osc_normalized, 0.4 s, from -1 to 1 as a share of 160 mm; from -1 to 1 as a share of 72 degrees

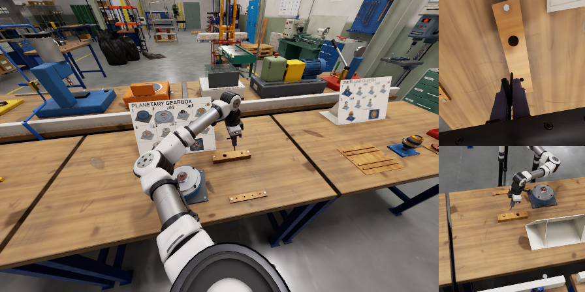R 796 26 129, 5 -13 -99, 93 36 0, 5. Base. Camera 252 13 607, 72 12 -68, 16 -99 0

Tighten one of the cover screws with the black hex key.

[-0.440, 0.497, 0.126, 0.043, 0.015, -0.004, 1.00, 0.000, 0.000, 0.000]
